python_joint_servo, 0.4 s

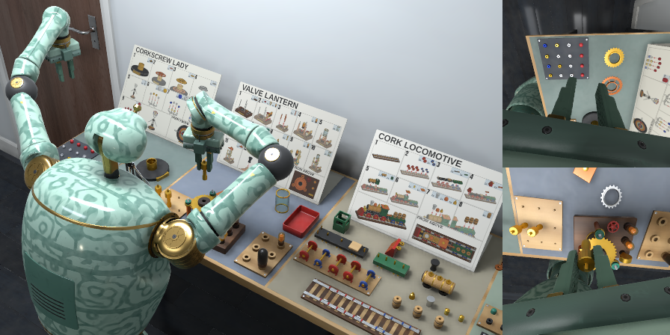R joints 136 26 -90 107 -100 115 -154, 447 -69 214, 1 0 -100, 32 -95 0, 21. L joints 151 57 -116 47 163 -154 -53, 516 579 284, -1 0 -100, 97 -26 -1, 28. Torso joints 169. Base. Camera -683 -953 1299, 67 43 -60, 55 -84 2
right.servo_j([2.377, 0.449, -1.569, 1.874, -1.747, 2.006, -2.690])
right.gripper.move(0.021)
left.servo_j([2.643, 0.999, -2.022, 0.828, 2.847, -2.686, -0.933])
left.gripper.move(0.028)
torso.move(0.169)
base.move(0.000, 0.000, 0.000)

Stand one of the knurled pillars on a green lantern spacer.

right.servo_j([2.408, 0.696, -1.523, 2.191, -1.681, 2.024, -2.883])
right.gripper.move(0.000)
left.servo_j([2.639, 0.998, -2.019, 0.824, 2.843, -2.684, -0.937])
